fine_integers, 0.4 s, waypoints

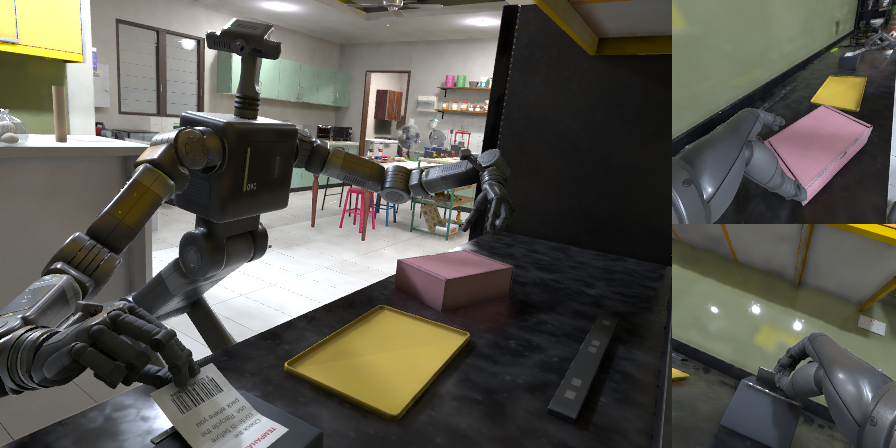R 518 -638 108, 87 30 -39, 41 -1 91, 0, tips 15 41 124, 23 52 125, 6 53 124, -10 40 63, -21 39 57. L 614 191 136, -21 -46 -86, -71 68 -19, 96, tips 15 12 123, 24 -106 124, 7 -105 125, -10 -40 66, -21 -39 60. Base. Camera 841 -918 371, -48 85 -23, 86 51 8
51783,-63755,10813,14228,17160,12642,0,1541,4097,12350,2335,5247,12519,650,5303,12406,-1002,4019,6349,-2109,3948,5679,61363,19055,13588,10007,-25229,5039,9600,1481,1231,12274,2412,-10584,12428,669,-10526,12508,-1010,-4032,6619,-2126,-3921,5965,0,0,0

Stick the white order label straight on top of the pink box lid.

52094,-59292,15922,12583,15526,13329,0,1541,4597,12150,2212,4763,12325,650,5203,12406,-992,4011,5883,-2079,3936,5343,61312,19061,13608,10099,-25279,5037,9600,1488,1134,12264,2405,-10584,12444,663,-10545,12506,-1023,-4027,6542,-2169,-3906,5919,-3,44,-2
